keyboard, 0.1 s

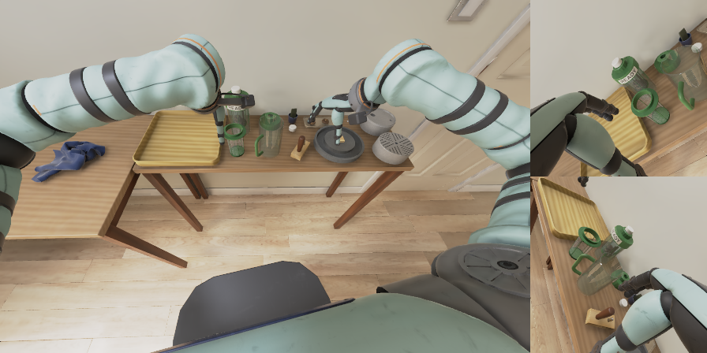R 159 308 362, 0 100 0, -53 0 85, 81, tips 13 -10 103, 18 89 104, 3 90 105. L -108 300 357, 0 100 0, 21 0 -98, 81, tips 13 10 103, 18 -89 104, 3 -90 105. Base. Camera 564, 2 82 57, 100 -2 0

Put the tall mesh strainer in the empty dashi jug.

R> s1 L> s1 B 14 -2 -0.5
